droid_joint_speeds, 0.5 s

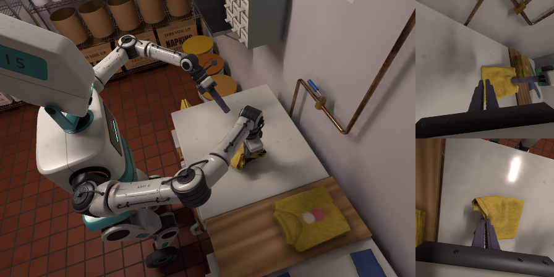R joints 105 26 -111 65 112 -80 38, 585 -180 79, 1 7 -100, 4 100 7, 4. L joints 94 40 -98 89 109 -40 -132, 597 50 111, 33 -64 -69, 0 -73 68, 6. Torso joints 340. Base. Camera 333 -638 947, 13 57 -82, 92 -37 -11

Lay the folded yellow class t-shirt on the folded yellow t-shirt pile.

[0.00, -0.01, 0.00, -0.01, 0.00, -0.01, 0.02, 0.99, 0.00, 0.02, 0.00, 0.02, 0.00, 0.01, 0.00, 0.94, 0.003, 0.000, 0.000, 0.000]
